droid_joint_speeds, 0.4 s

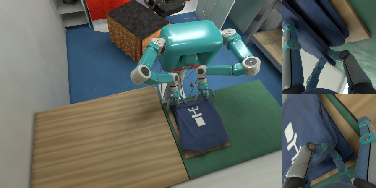R joints 98 55 -114 142 -155 76 120, 420 -180 77, 70 8 -71, -70 -10 -71, 2, tips 0 -7 121, 75 0 122, 0 8 120, -76 0 122. L joints 101 22 -101 126 -131 95 -42, 391 49 77, 69 8 -72, -71 -7 -70, 2, tips 0 3 122, 83 0 119, 0 -12 121, -76 0 121. Torso joints 372. Base. Camera 871 -534 1132, -49 9 -86, 19 98 0

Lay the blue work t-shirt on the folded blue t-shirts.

[-0.05, -0.02, -0.01, 0.04, -0.06, 0.06, 0.03, 1.00, 0.000, 0.000, 0.000, 0.000, 0.000, 0.000, 0.000, 0.000, 0.000, 0.000, 0.000, 0.000, -0.03, -0.05, -0.02, 0.01, -0.02, 0.04, 0.06, 1.00, 0.000, 0.000, 0.000, 0.000, 0.000, 0.000, 0.000, 0.000, 0.000, 0.000, 0.000, 0.000, 0.000, 0.000, 0.000, 0.000]
